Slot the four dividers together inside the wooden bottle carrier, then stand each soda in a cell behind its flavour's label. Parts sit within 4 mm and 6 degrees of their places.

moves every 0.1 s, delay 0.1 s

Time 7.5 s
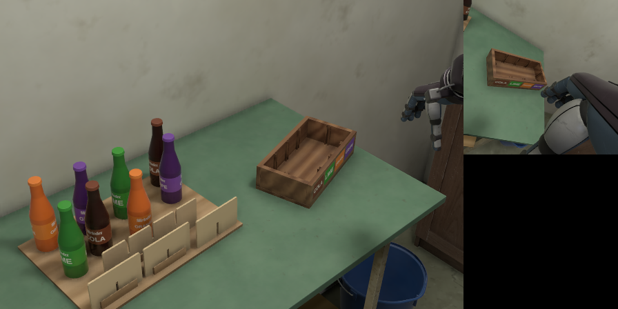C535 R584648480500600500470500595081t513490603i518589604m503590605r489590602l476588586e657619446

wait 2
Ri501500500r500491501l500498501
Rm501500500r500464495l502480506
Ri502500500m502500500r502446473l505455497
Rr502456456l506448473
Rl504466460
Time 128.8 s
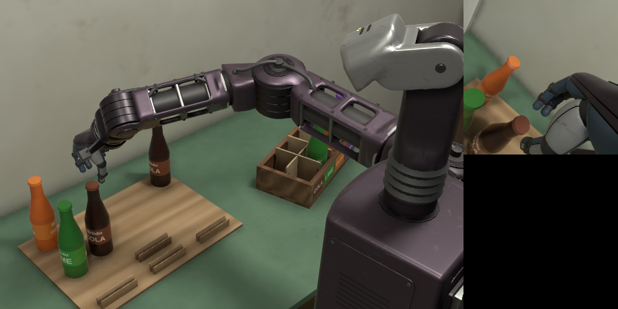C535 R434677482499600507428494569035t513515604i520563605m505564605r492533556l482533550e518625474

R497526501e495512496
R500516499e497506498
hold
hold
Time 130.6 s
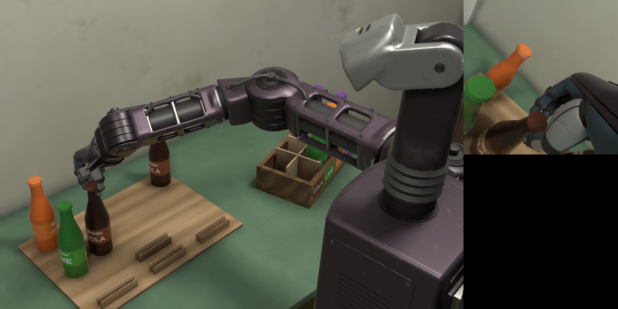C535 R433684483499600507428494569017t512523604i520552606m505553605r492534555l482533549e517629473

R501490499501499500500t502517495i498489496m500493497r500500498l501500498
R502472499501497500500r500500498l500500498
R506458501500497501500t503518494m500492497r500500498
R513456504500498501500t503521493i498488496m499491496r500500498l500500498
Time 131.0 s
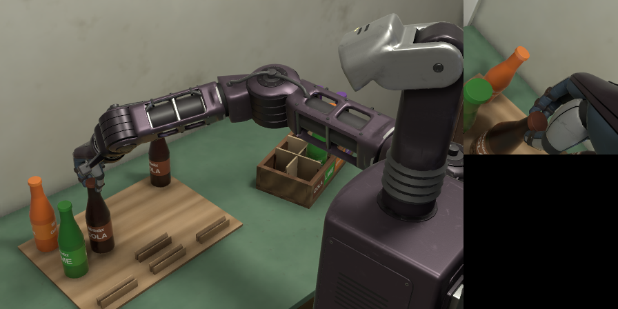C535 R433678483499600508427494568016t512523604i520552606m505552605r492534552l482533547e519624475

R522463508500497500500t503523492i497487495r500500498
R530471512500494500500m499490495r500500498l500501498e533482523
R539479517500491500500r500501498e544485528
R547485520500489500500m500491496r500501498l500501498e550490529
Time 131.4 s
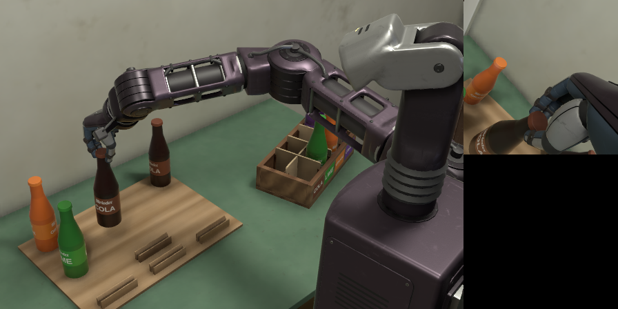C535 R443664487497600508423493563015t512524604i520552606m505552605r492533550l482534545e532617484

R552491522500488499500e557497528
R554495522500487499500e559501524
R553497522500487500500e560503519
R554499523500487500500r500501499l500501499e560505514
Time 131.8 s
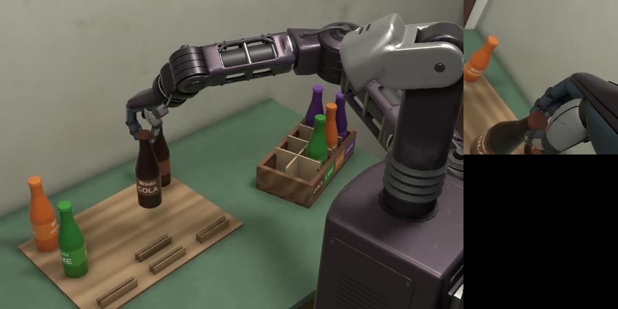C535 R464662497496600508413493549015t512524604i520552606m505552605r492534548l482534543e556617494

R555499523500487499500
R555498523500487499500
R554498523500487500500
R554498523500487500500
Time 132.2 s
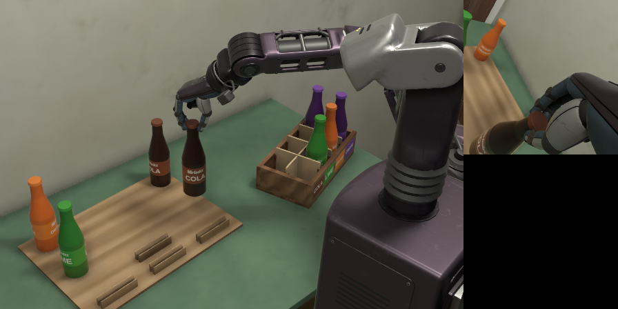C535 R486662507495600507405493532015t512524604i520552606m505552605r492535547l482535542e580620497

R555499523500487500500
R555498523500487499500
R555498523500487499500
R554498524500488500500
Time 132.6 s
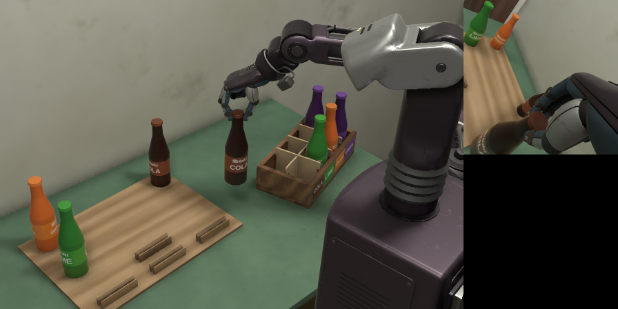C535 R508662517494600506401493514015t512524604i520552606m505552605r492535547l482535542e599625493

R554498523500488500500
R553498522501488499500
R548498520501489499500
R540498517500491500500
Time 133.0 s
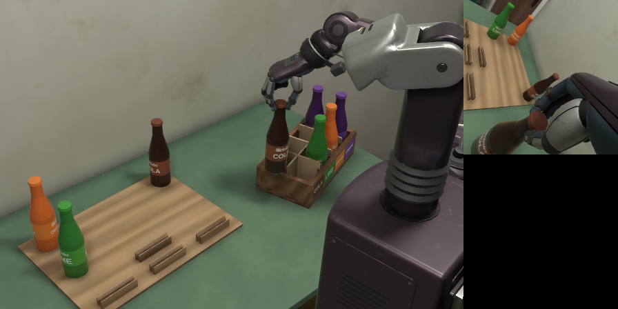C535 R533662528493600505400493496015t512524604i520552606m505552605r492535547l482535542e610628488

R529498512500493500500
R519498508
R510498504
hold
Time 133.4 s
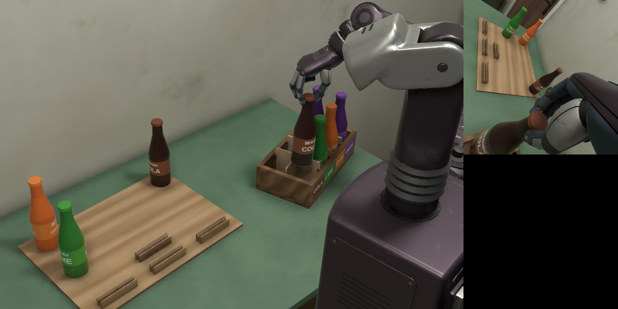C535 R542662533492600504401493490015t512524604i520552606m505552605r492535547l482535542e612629487

hold
R500498498
hold
R500499498
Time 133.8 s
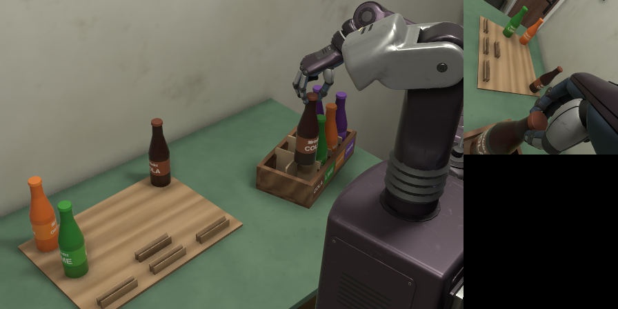C535 R542662533493600504401493490015t512524604i520552606m505552605r492535547l482535542e612629487

R500506498
R500515498
R500525498
R501531498
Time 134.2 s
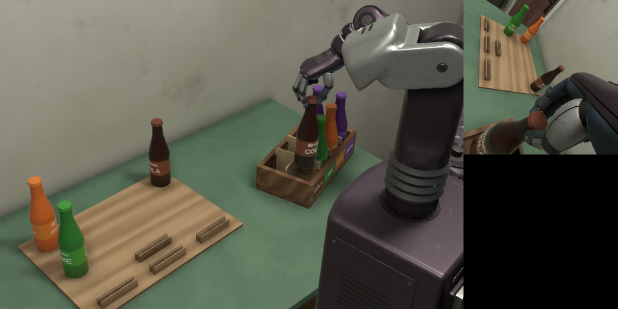C535 R542667533493600504401493490015t512524604i520552606m505552605r492535547l482535542e613630487

R501534498
R500532498
R500525498
R500516499e499500502
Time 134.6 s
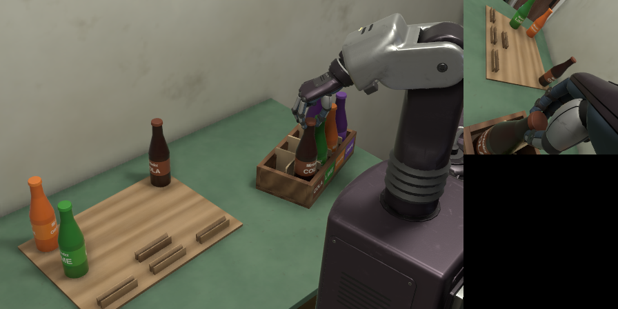C535 R543681533493600504401493490015t512524604i520552606m505552605r492535547l482535542e613632487

R500507499e499499501
Re500499501
hold
R500499498
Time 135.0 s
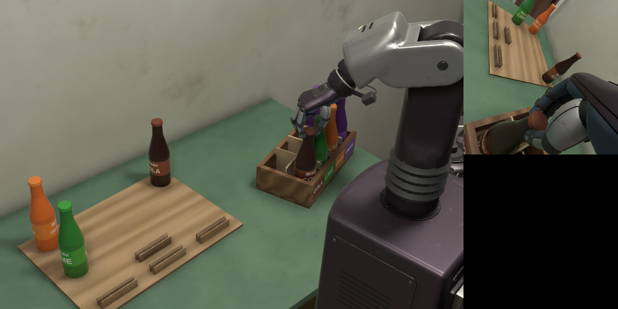C535 R543684533492600504401493490015t512524604i520552606m505552605r492535547l482535542e612632487

hold
R500500498t502512497i499493498m500495498
Rt500499500i500499500m500499500
R500500499t500498500i500502500m500502500
Rt500496500i500504500m500504500
Rt500491500i500512500m500511500r500500501l500500501
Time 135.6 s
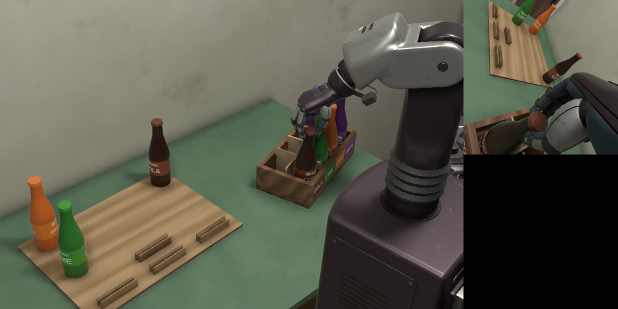C535 R543684533492600504401493490020t512521604i520554606m505554605r492535547l482535542e613632487

Rt501492500i500512499m500512500r500499505l501498504
Rt501496500i500507499m501511499r500499504l500499503
Ri500501500m501503500l500498505
Ri500499500m500499500r500500502l500500503
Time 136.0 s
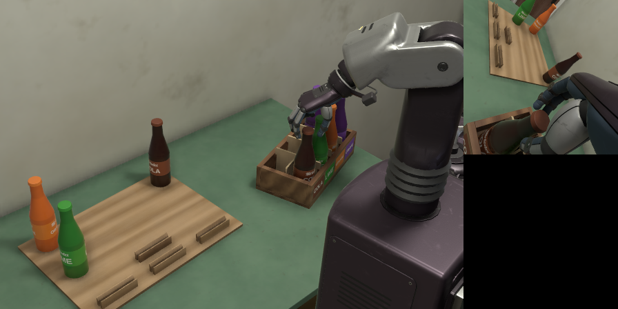C535 R543684533493600504401493490038t512514604i520565605m505566605r492534551l482534546e613632487

Rt500501500i500499500
R499493499m500498500r500500502l500500501
R499482499r500500502l500500501
R491475494
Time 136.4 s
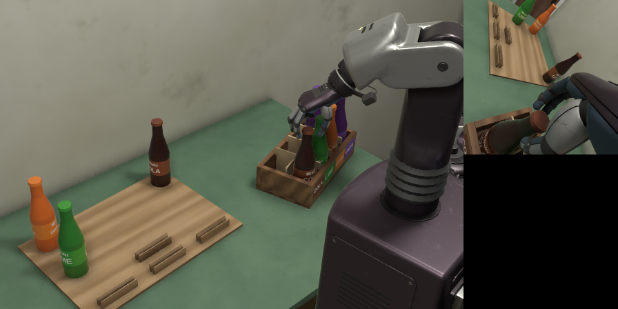C535 R543682533493600504401493490035t513515604i520563605m505563605r492534553l482534548e613631487

R477474486500501499500r500500502l501499501
R463480479500502499500l501499501
R454489474500503500500
R449497471500503500500
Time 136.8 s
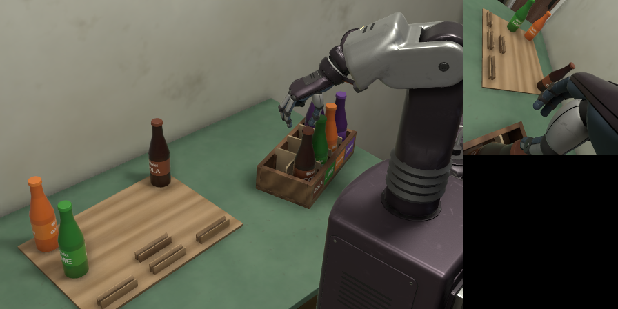C535 R532673527493600504401494492035t513515604i520563605m505563605r492534555l482533550e609630489

R448500470500503500500
R448500470500503501500
R449499471500503501500
R448499470500503500500e463485510
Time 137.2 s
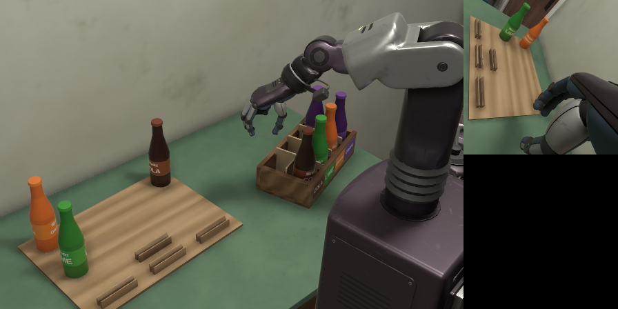C535 R512673515494600505400494496035t513515604i520563605m505563605r492534555l482533550e598629494

R449500470500503500500e461482509
R449499471500503500500
R450500471500503501500
R449500471500503501500
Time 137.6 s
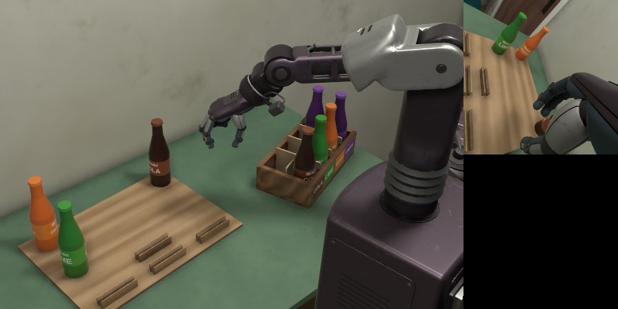C535 R491673504494600505400494500035t513515604i520563605m505563605r492534555l482533550e580624497

R449500470500503500500
R449499470500504500500
R449499470e448493492
R450499470500503501500
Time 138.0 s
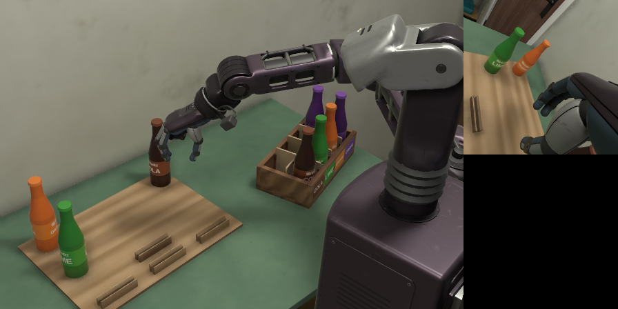C535 R470673492495600505400494505035t513515604i520563605m505563605r492534555l482533550e559622495

R449499470501503501500
R449499470500503500500
R450499471500503500500
R450500471500503501500
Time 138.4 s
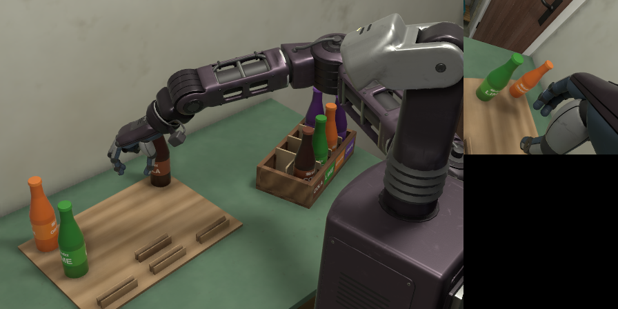C535 R449673480495600505401495509035t513515604i520563605m505563605r492534555l482533550e537622488

R451500471501503501500e451502468
R456499474
R466499479
R479500487500501500500
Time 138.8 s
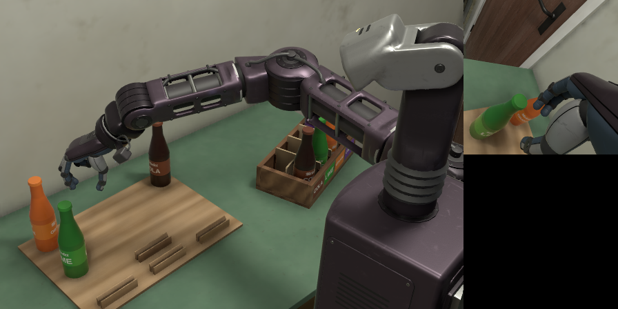C535 R430673469495600505401494512035t513515604i520563605m505563605r492534555l482533550e520623475

R491499494
hold
hold
hold
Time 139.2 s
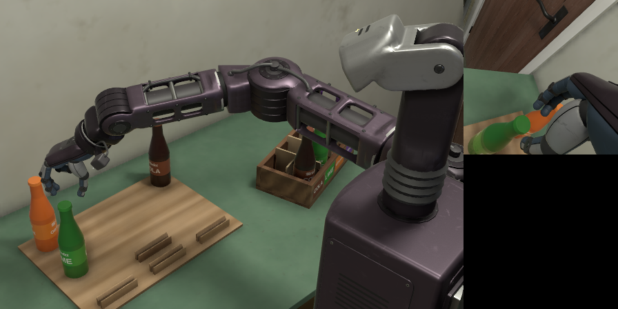C535 R426673467495600505401494513035t513515604i520563605m505563605r492534555l482533550e518624473

hold
R495510500
R491521501
R492528500
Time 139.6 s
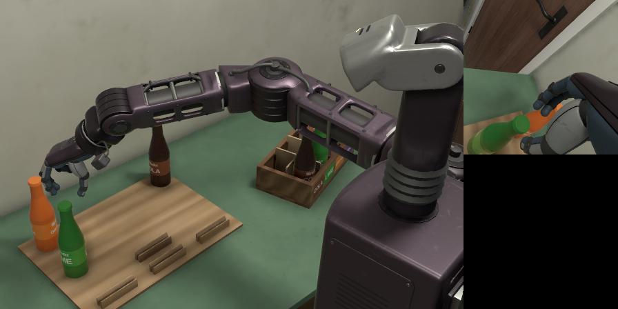C535 R425676468495600505401494513035t513515604i520563605m505563605r492534555l482533550e516627471

R496525499501500501500
R500516499
hold
hold
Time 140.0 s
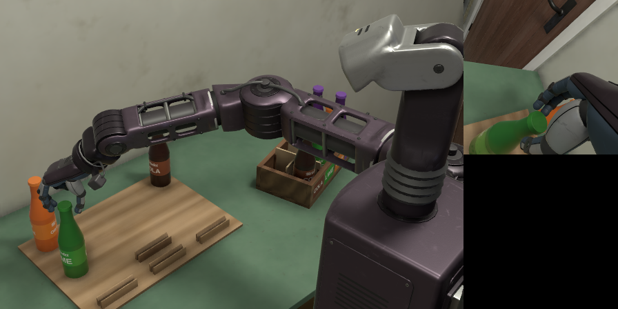C535 R423684468494600506401494513035t513515604i520563605m505563605r492534555l482533550e515632471

hold
Rt500505500i500495500m500496500
hold
Rt500505500i500495500m500495500
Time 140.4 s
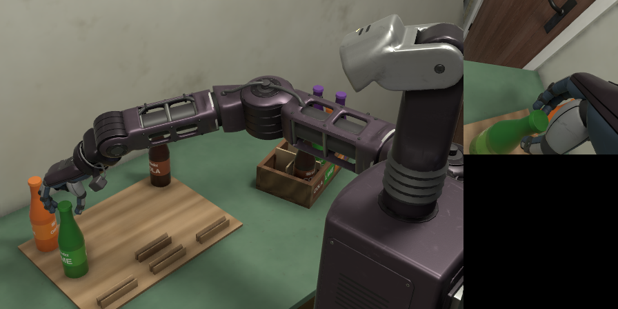C535 R423684468494600506401493513029t513519605i520560605m505560605r492534555l482533550e515631471

Rt500504500i500495500m500495500
Rt500504500i500495500m500495500
Rt500504500i500495500m500495500
Rt500504500i500495500m500495500
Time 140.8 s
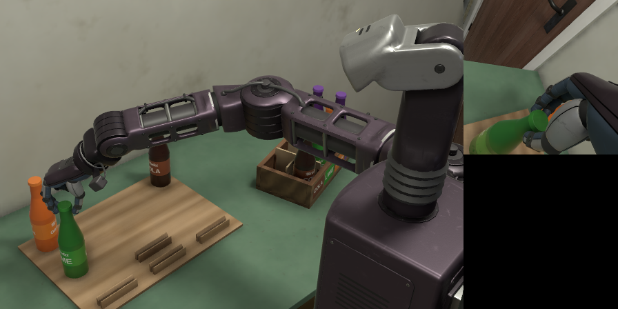C535 R423684468494600506401493513019t513523605i520555606m505554605r492534555l482533550e515631471

Rt500499500i500500499m500495500
Rt500505498i500497499m500498499
Rt501515496i499494498m500496498r500500498l500500498
Rt502521493i499491497m499494496
Rt501516495i499492498m499494497r500500497l501500498
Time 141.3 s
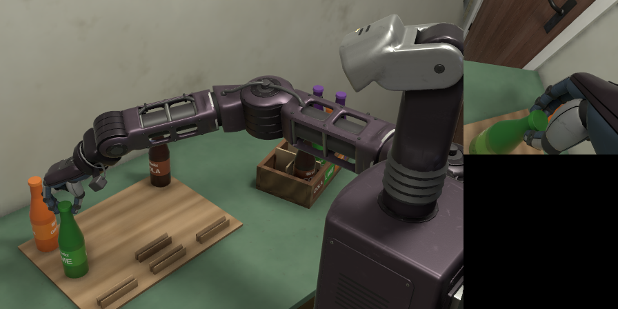C535 R423684468494600506401493513016t513525604i520554605m505553605r492534553l482533548e515631471

R500496499i498491498m499493497l501500498
R501481499r500500498
R503464501500501500500t502516495i498490497m500492497r500500498l500500498e504476503
R508457504t502518494i499489496m500491496r500500498l500500498
R515459508t503520493i499488496m500491496r500500498
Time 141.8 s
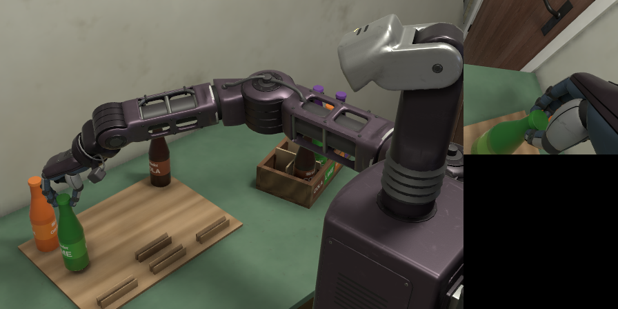C535 R424676469494600506401494513016t512525604i520554606m505553605r492534551l483533546e517624472

R523467515t503521492m500491496r499500498l500500498
R530474521500501500500r499500498l500501498
R537482527t502521492r500501498
R542487530500501500500e541490527
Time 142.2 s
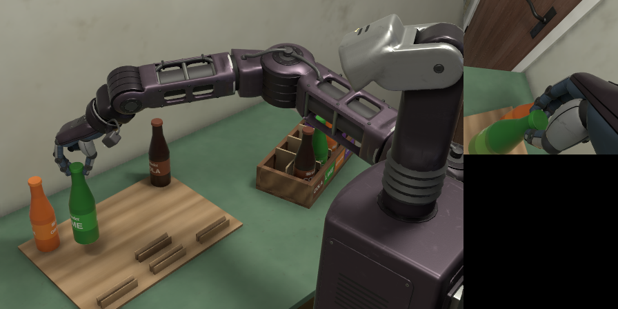C535 R434664476494600506401493514015t513525604i521553605m505553605r492534549l482533544e528618481

R546492532500501500500e545495527
R547496532500502499500e547499524
R547498533r499501499l500501500e546501520
R547498534500501499500e548502517
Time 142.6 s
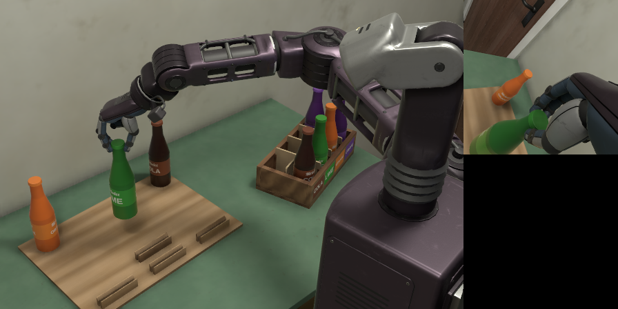C535 R452662490494600506402493516015t513525604i521553605m505553605r492535548l482534543e547617491

R547498533500502500500e547503514
R548499534e547504511
R548499534500502500500e546503507
R548498534
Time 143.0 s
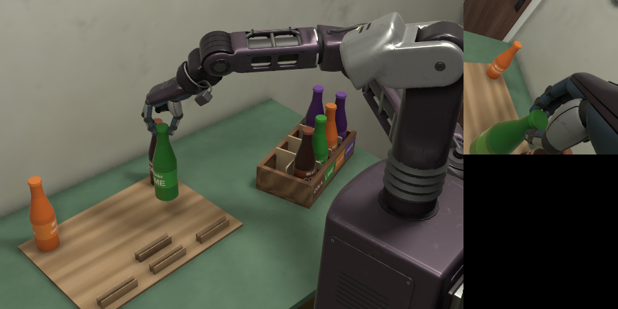C535 R471662504494600506402493518015t513525604i521553605m505553605r491535547l482535543e566619496

R547498533500502499500
R546497533
R547498534500502499500
R547498534
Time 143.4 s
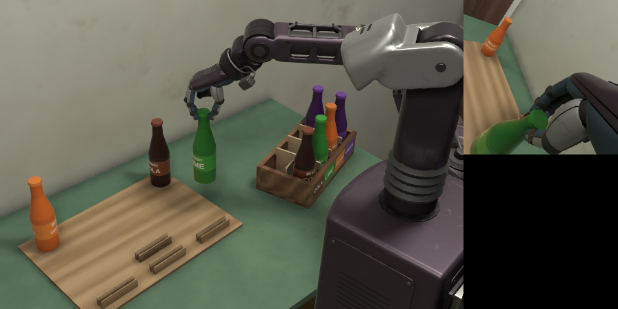C535 R491662519495600506402494521015t513525604i521553605m505553605r491535547l482535543e583622496

R548498533500502500500
R548498533e529503494
R547497533500501500500t503521493i497488496r500501500l500501499
R547497534500501500500
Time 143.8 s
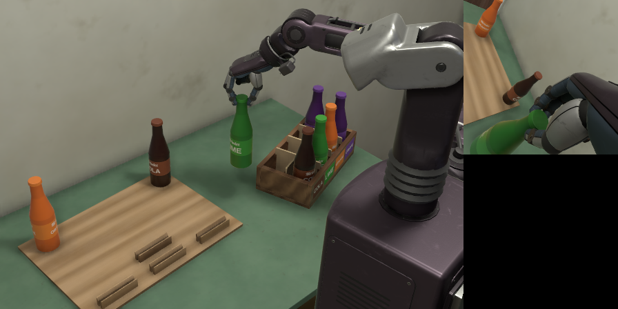C535 R513662535494600506403493523015t513525604i521553605m505553605r491535547l482535543e594624494

R546498533500502499500
R544498532
R538498527
R532497522501501500500
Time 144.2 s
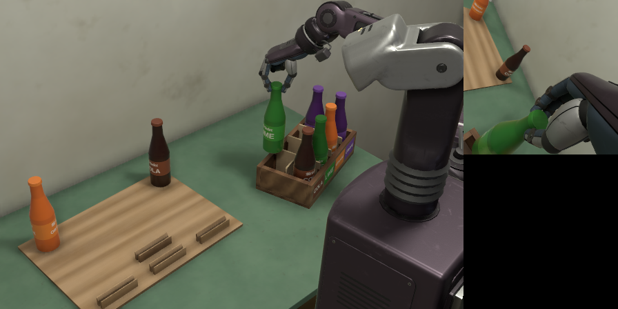C535 R529662547495600506403494525015t513525604i520554605m505553605r491536547l482536542e599626493

R522498514
R513498508
R505498502
hold
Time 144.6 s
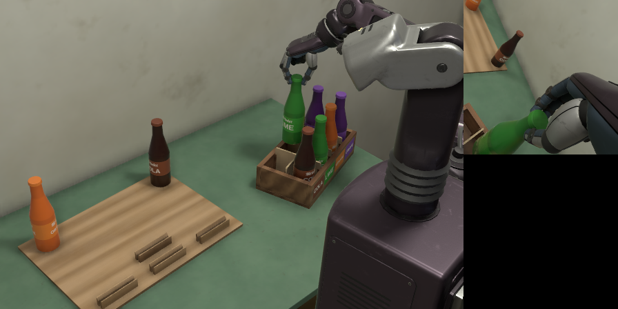C535 R537662554495600506403494525015t513525604i520554606m505553605r491536547l482536542e600627493

R500497498
hold
hold
R500498498
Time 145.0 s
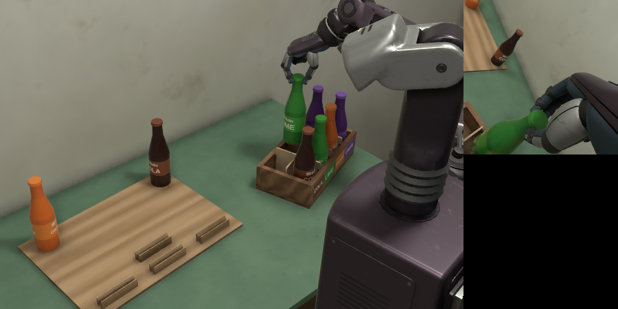C535 R537662554495600506403494525015t513525604i520554606m505553605r491536547l482536542e600627493

hold
R500498497
hold
hold
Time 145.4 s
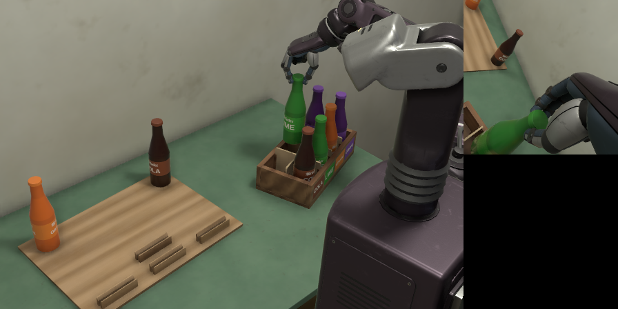C535 R537662553495600506403494525015t513525604i520554606m505553605r491536547l482536542e600627493

hold
R500506498
R500516498t501521492
R501526498
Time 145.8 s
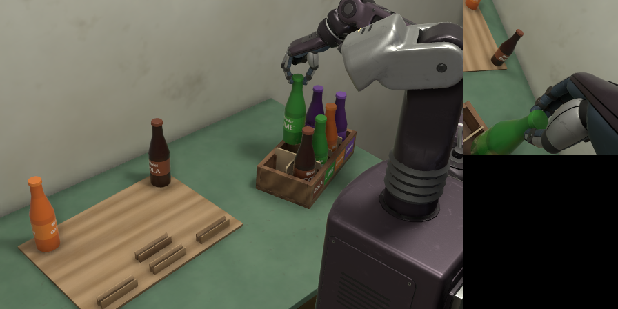C535 R537664553495600506403494525015t513525604i520554606m505553605r491536547l482536542e600628493

R501531498
R500534498e502508500
R500531498e500506501
R500524497
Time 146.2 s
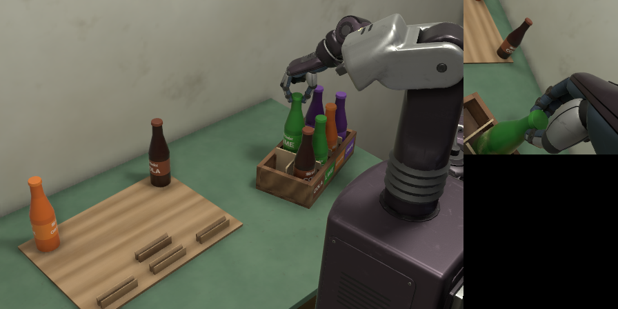C535 R537677553495600506403494525015t512525604i520554606m505553605r491536547l482536542e601631493

R500516498
R500507498
hold
hold
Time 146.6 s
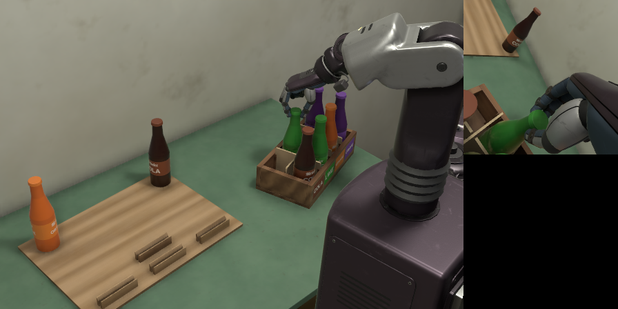C535 R537684553495600506403494525015t512525604i520554605m505553605r491536547l482536542e600632493

hold
R500499498t502516495i499490497m500493497
Rt500505499i500497499m500498499
Rt500499500i500501500m500501500
Rt500497500i499503500m500503500
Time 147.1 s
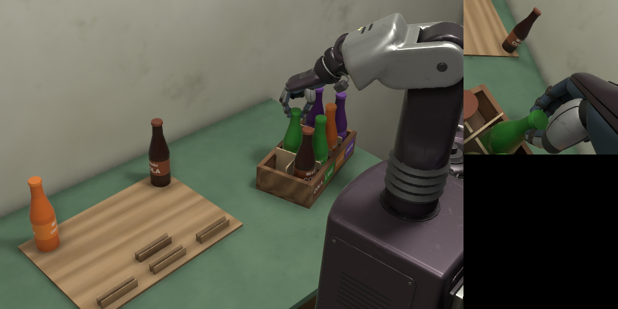C535 R538684553495600506403494525017t512524605i520554606m505553605r491536547l482536542e600632493

R500499499t500495500i499505500m500505500
Rt501491500i500510500m500510500r500498502l500499503
Rt501493500i500507500m500511500r500498503l500499502
Rm500509500r500498506l500499504
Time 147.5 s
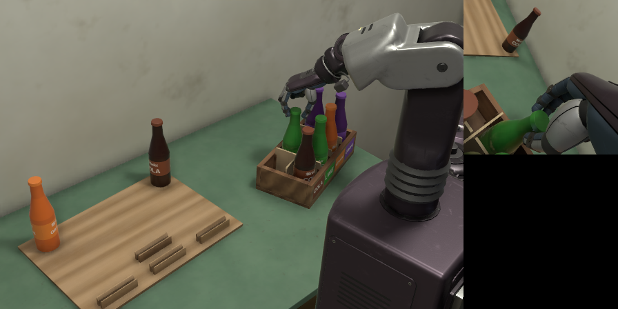C535 R538684553495600506403494525034t513516605i520563606m505563605r491535549l481535544e600632493

Rt500499500m500501500l501497503
Rl501499504
R500498499m500496500r500500503
R500489499r500500502l500500502
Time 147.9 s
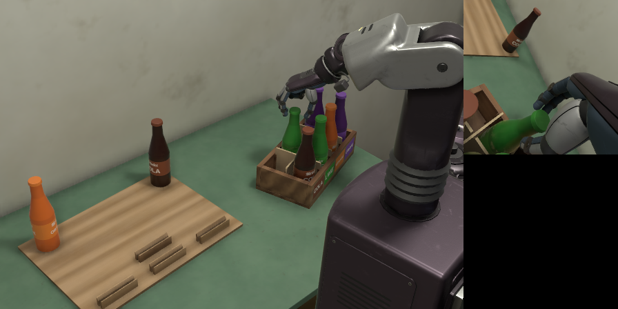C535 R538684553495600506403494525036t513515605i519564606m505565605r491534553l482533548e600632493

R497480498500501500500
R486473495500503500500l500500501
R472473493500506500500
R458482491500509500500
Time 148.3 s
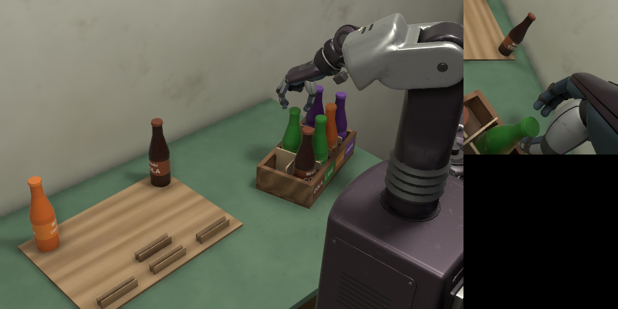C535 R534676552495600506404494528035t513515605i519564606m505563605r492534555l482533550e599630493

R449493490500510500500
R446499489500510500500e470492507
R446500488500511500500e466491507
R446499488500512500500e463490505
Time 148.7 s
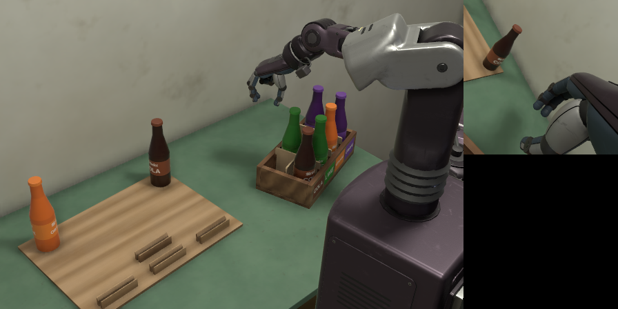C535 R514673549497600507409494541035t513515605i519564606m505563605r492534555l482533550e587626496

R446499488500512501500
R447499489501512501500
R447499489501512500500
R447499489500512500500
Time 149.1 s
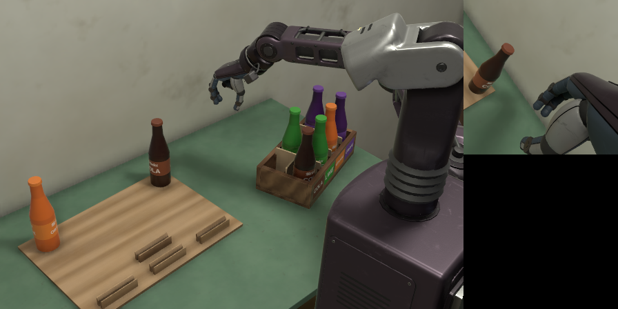C535 R492673545497600508417494556035t513515605i519564606m505563605r492534555l482533550e569624497

R447499488500511500500
R448499488500510501500
R450499489501509501500
R460499491501507500500
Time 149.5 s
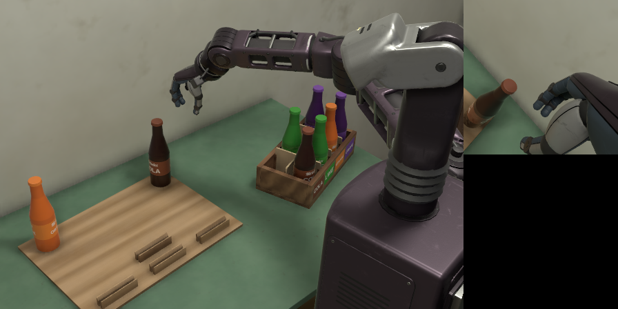C535 R471673541498600507427494568035t513515605i519564606m505563605r492534555l482533550e547624492

R472499493500505500500
R485499495
hold
hold
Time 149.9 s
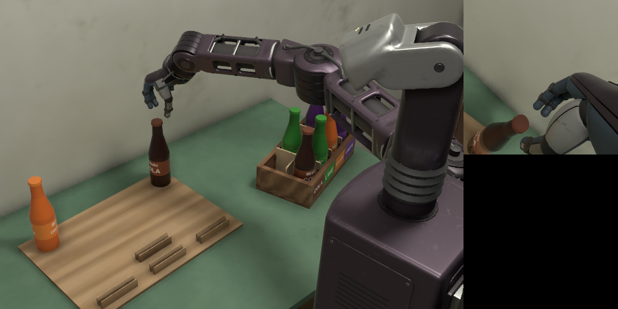C535 R460673538499600507431494572035t513515605i519564606m505563605r492534555l482533550e538625488

R501499499
hold
R498505501
R495515505
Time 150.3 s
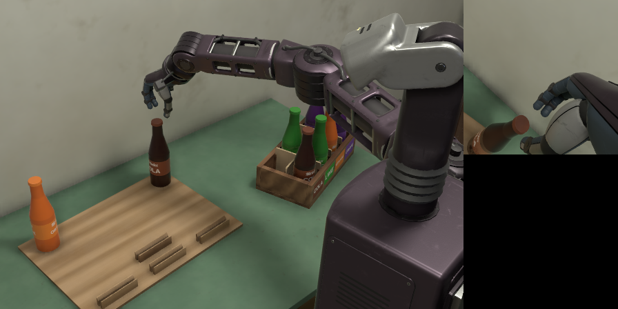C535 R460674539499600507431494572035t513515605i519564606m505563605r492534555l482533550e537626488

R494524505
R496527503
R499521500501501500500
hold
